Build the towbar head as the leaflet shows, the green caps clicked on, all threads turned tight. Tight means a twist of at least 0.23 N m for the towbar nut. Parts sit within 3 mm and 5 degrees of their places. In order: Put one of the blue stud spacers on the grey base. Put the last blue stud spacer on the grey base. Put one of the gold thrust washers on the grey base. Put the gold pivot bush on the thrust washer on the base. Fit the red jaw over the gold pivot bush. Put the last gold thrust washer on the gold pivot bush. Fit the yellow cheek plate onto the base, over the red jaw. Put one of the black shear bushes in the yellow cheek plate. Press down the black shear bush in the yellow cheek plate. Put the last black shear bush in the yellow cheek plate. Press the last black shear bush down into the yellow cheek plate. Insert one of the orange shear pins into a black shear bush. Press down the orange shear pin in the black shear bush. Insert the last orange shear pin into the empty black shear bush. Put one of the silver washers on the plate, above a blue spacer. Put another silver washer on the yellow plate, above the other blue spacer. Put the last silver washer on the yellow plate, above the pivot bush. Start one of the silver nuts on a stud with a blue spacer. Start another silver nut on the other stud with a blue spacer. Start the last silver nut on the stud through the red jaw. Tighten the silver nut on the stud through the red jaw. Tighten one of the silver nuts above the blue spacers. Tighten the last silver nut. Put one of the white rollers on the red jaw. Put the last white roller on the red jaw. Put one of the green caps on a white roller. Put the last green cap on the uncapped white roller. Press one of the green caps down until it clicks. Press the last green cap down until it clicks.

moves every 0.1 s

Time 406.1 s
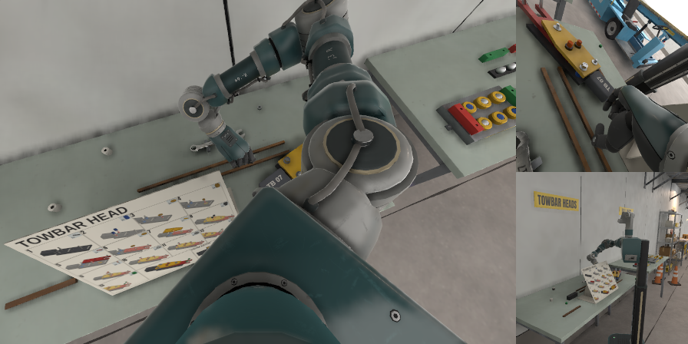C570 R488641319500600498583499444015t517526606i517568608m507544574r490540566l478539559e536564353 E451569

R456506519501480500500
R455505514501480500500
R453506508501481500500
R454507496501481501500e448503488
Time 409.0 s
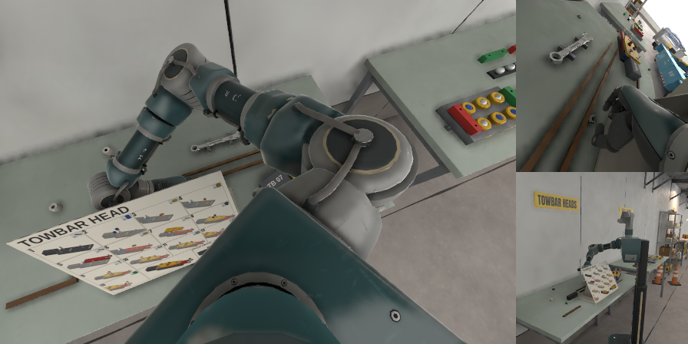C570 R442655293500600500594500535015t517526606i517568608m507544574r490540566l478539559e474573328 E451569

R500517501500498500500
R500517501
R500512500
R500508499
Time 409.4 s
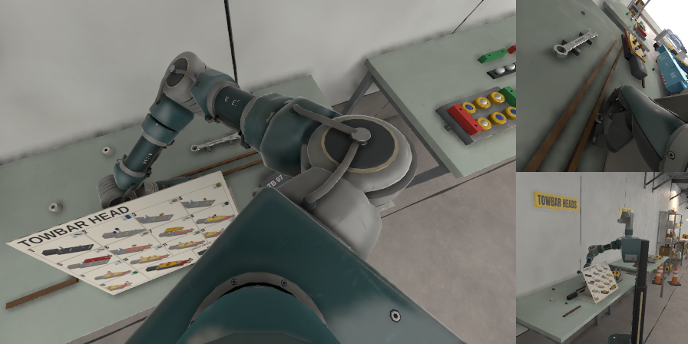C570 R442661293500600500593500537015t517526606i517568608m507544574r490540566l478539559e474576327 E451569

R501506498
R500503498
R500501499
hold
hold
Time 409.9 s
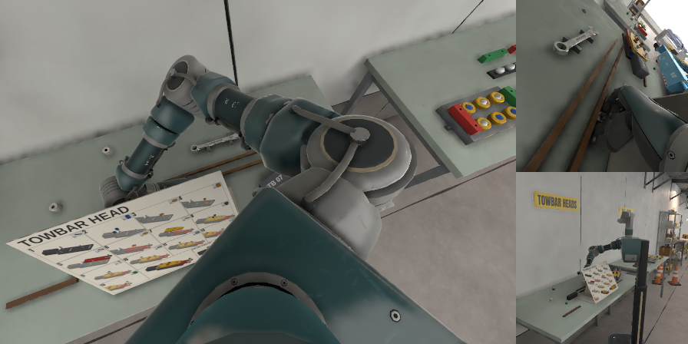C569 R442663293500600500593500537015t517526606i517568607m507544574r490540566l478539559e473577326 E451569

Rt501504501i501496501
hold
Ri500496501
Rt500503500i500495500
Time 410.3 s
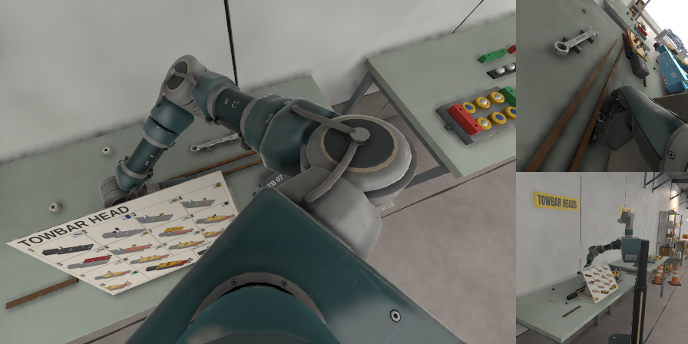C569 R442662293500600500593500537010t517529607i518564608m507544574r490540566l478539559e473577326 E451569

Ri500495500
Rt500502500i500495500
Ri500498500
Rt500500499
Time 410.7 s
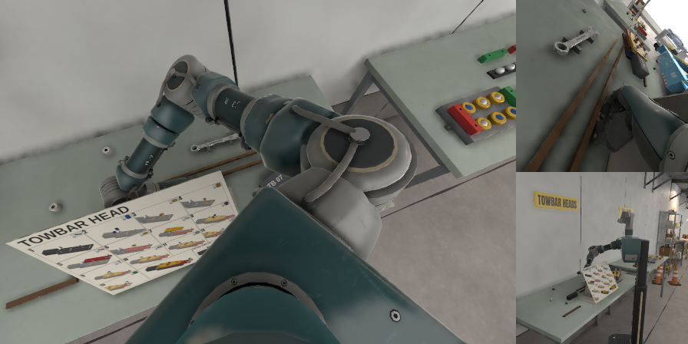C570 R442662293500600500593500537006t517531607i518560608m507544574r490540566l478539559e473577326 E451569

Rt501503498i501497498m500500498r500500498l501500498
Rt501505498i501495498m500500497r500500497
R500501498m500500497l501500497
Rt500505498i501494498m500500497r500500497
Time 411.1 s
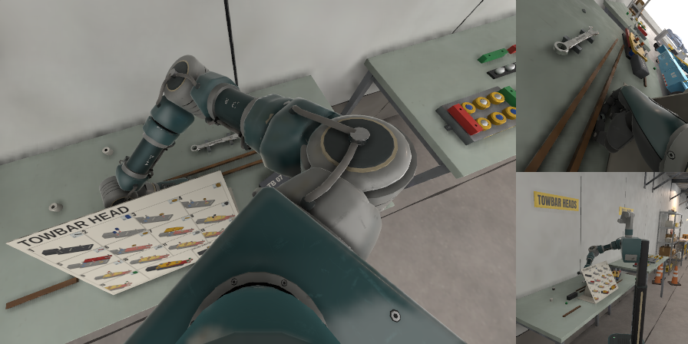C570 R442663293500600500593500537005t518532606i518560607m507544571r490540563l479539557e473577326 E451569

Ri501493498m500500497r500500497l500500498
Rm500500497l500500498
Rm500500497r500500497l500500498
hold
Ri501493497m500500497r500501497l500501498
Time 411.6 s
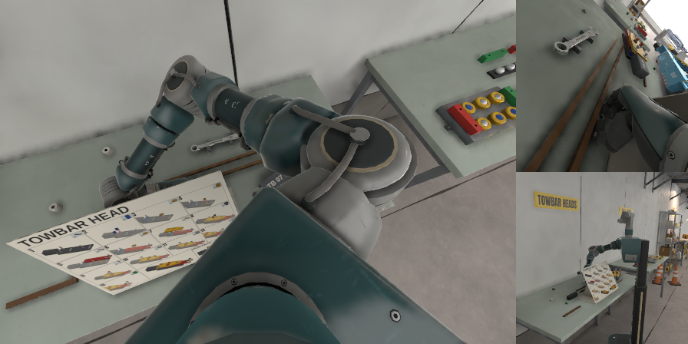C570 R442662293500600500593500537005t518532606i518560608m507544567r491540559l479540554e473577326 E451569

hold
Rm500500497l500501498
R500500498m500501498r499501498l500501498
R500497498
R500493499
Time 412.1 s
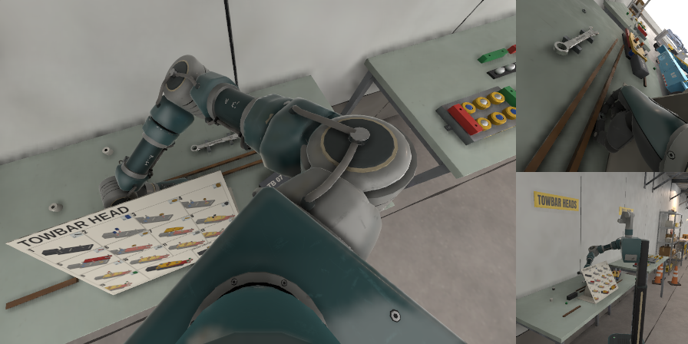C570 R442662293500600500593500537005t518532606i518560608m507545563r490541556l478541551e473577326 E451569

R501490499r500502499
R502486501
R503481505
R507478517
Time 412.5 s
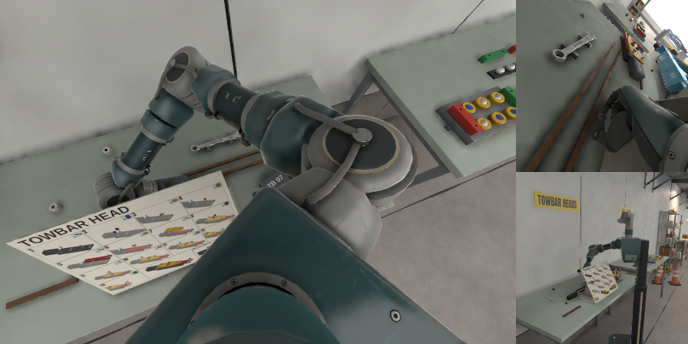C570 R443656294500600500593500537005t518532606i518560608m507545563r490543556l478541551e475574329 E451569

R514480534
R520484546
R525487549
R530488545
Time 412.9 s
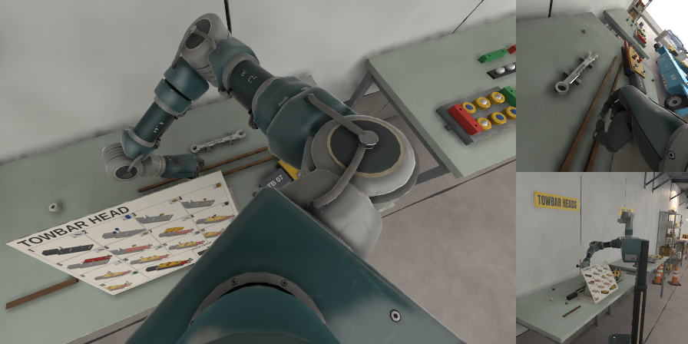C570 R450649311500600500593500537005t518532606i518560608m507545563r490543556l478541551e486566340 E451569

R537488539
R544488531
R549488525
R551488520
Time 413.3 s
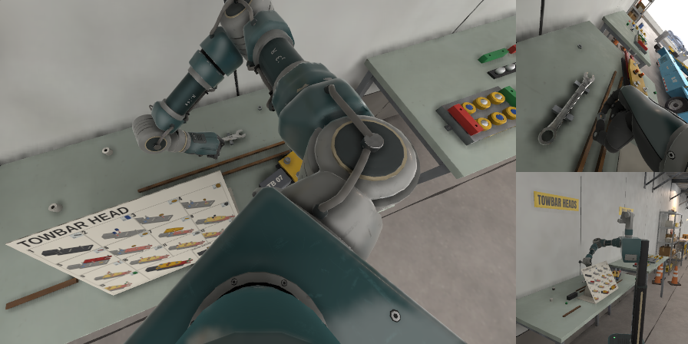C570 R468644326500600500593501537005t518532606i518560608m507545563r490543556l478541551e506559350 E451569

R552488516
R548489512e547487508
R540491508
R525494504t499504498
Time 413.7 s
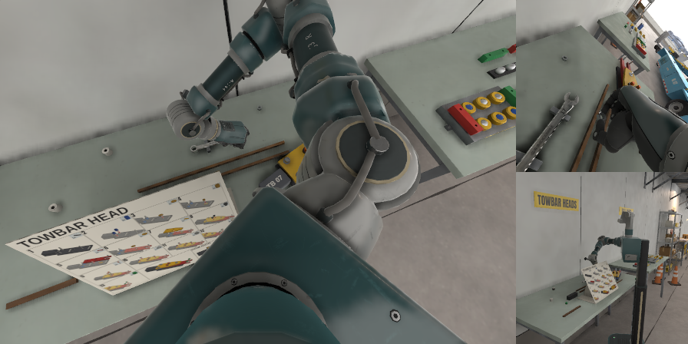C570 R487640332499600500593501537005t518532606i518560608m507545563r490543556l478541551e526554354 E451569

R511498500
hold
hold
hold
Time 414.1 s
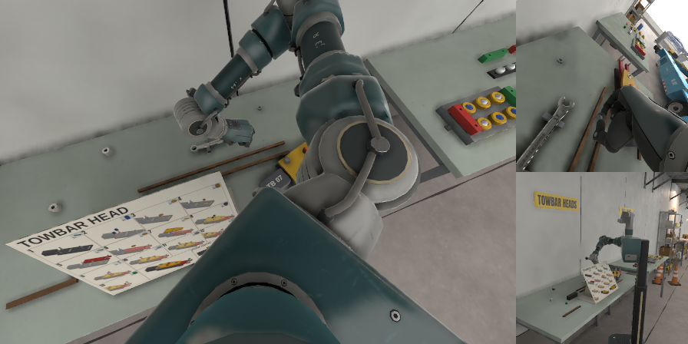C570 R490640333500600500593500537005t518532606i518560608m507545563r490543556l478541551e529554354 E451569

B498500496
B492498486
B484496471
B475494456
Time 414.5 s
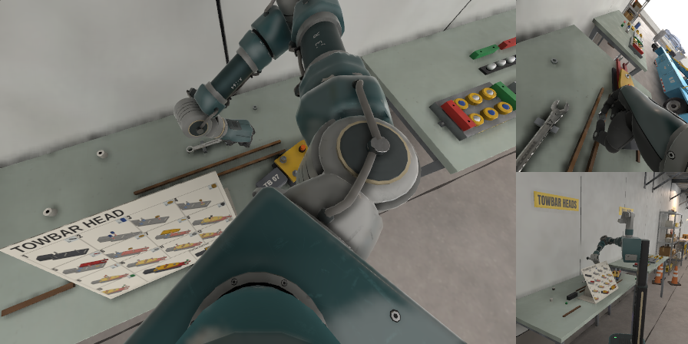C570 R491640332500600500593500537005t518532606i518560608m507545563r490543556l478541551e530554354 E451569

B467493443
Rt499504498i502492495 B461492433
B458492427
B457492425
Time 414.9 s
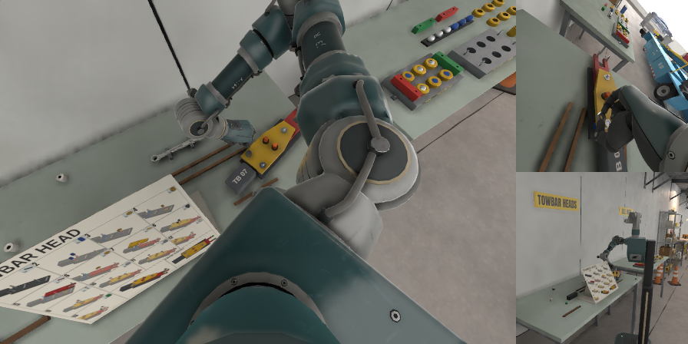C570 R490640332500600500593500537005t518532606i519560608m507545563r490543556l478541551e529554354 E451569

B458493427
B461493431
B466494438
B472494449
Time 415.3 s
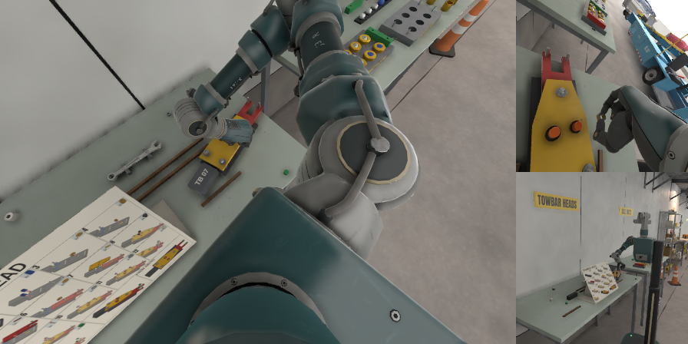C570 R490640333500600500593500537005t518532606i519560608m507545563r490543556l478541551e528554354 E451569

B479495462
B487497478
B495499492
hold
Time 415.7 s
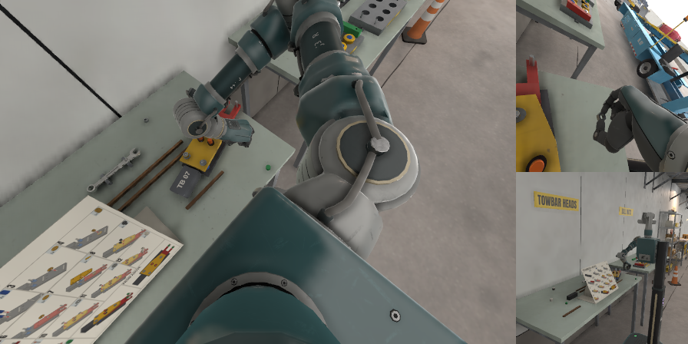C570 R489640333500600500593500537005t518532606i519560608m507545563r490543556l478541551e527554355 E451569

hold
hold
hold
hold
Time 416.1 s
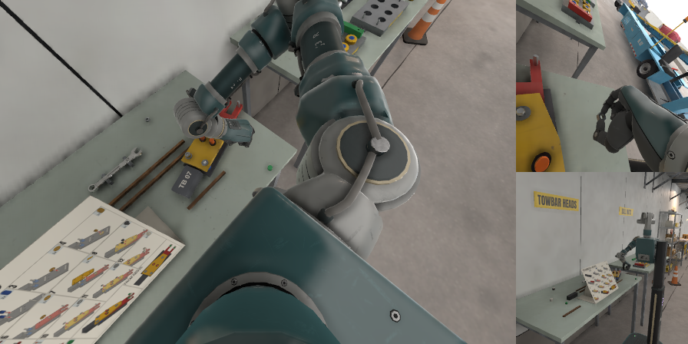C570 R490640333500600500593500537005t518532606i519560608m507545563r490543556l478541551e529554354 E451569

hold
R500499499
hold
hold
R492499495500493500500
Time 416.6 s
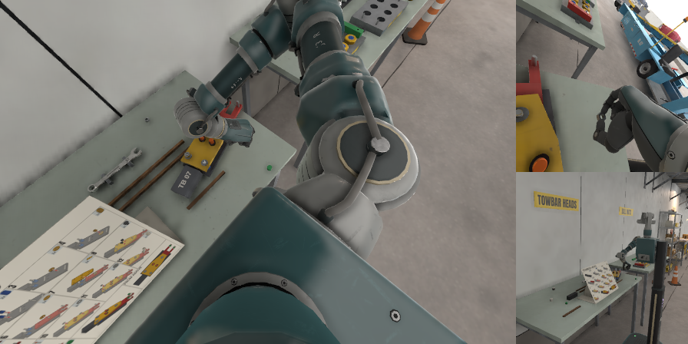C570 R490640333500600500593500537005t518532606i519560608m507545563r490543556l478541551e529554354 E451569

R483499491500486500500
R478499488500483500500
R478499488500483500500
R479499489500482500500
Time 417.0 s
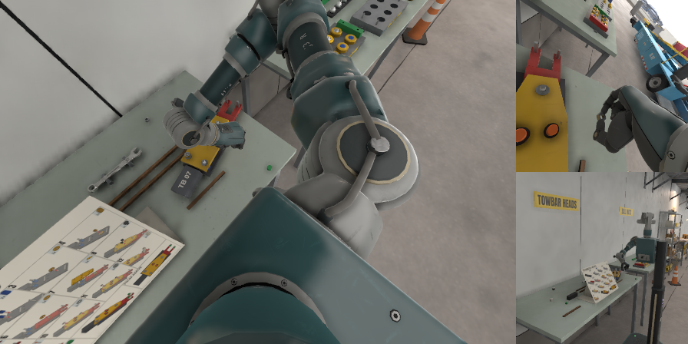C570 R482639329500600500583500556005t518532606i519560608m507545563r490543556l478541551e520554354 E451569

R480499489500482500500
R479499489500483501500
R479499489500483501500
R479499489500483501500
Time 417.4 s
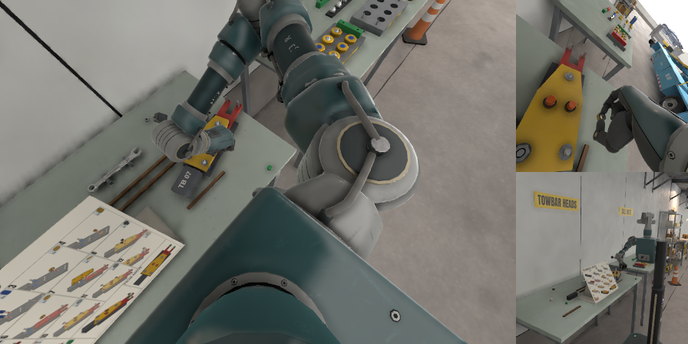C570 R473639325500600500566500576005t518532606i519560608m507545563r490543556l478541551e510554352 E451569

R479499489500483500500
R479499489500483500500
R479500489500482500500
R480502489500482501500
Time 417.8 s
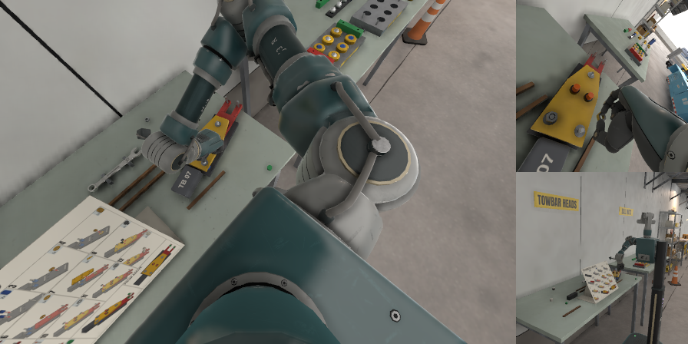C570 R465639321500600500544500590005t518532606i519560608m507545563r490543556l478541551e502553349 E451569

R481505489500483501500
R486510492500486500500
R491514494500489500500
R496510497500493500500
